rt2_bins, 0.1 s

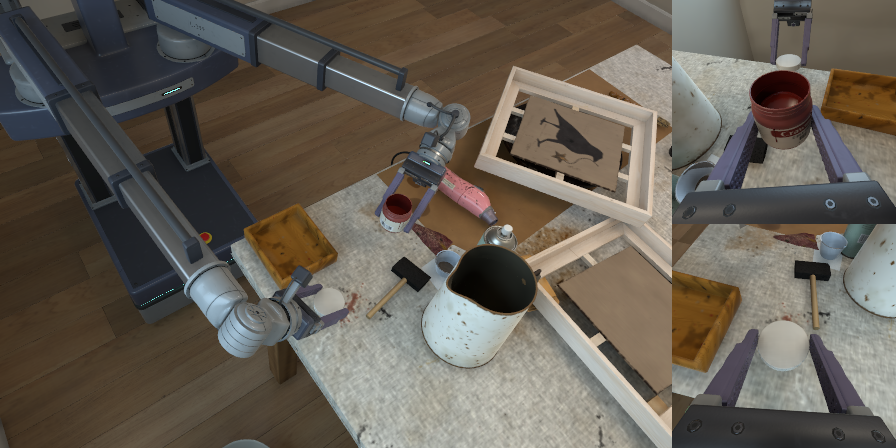R 850 80 71, -12 75 -65, 98 17 1, 59. L 789 277 120, 32 -84 -44, -93 -37 2, 56. Camera 1154 -191 873, -45 39 -81, 57 82 8

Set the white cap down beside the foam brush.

0 130 132 127 127 128 122 98 129 141 129 128 125 140 109
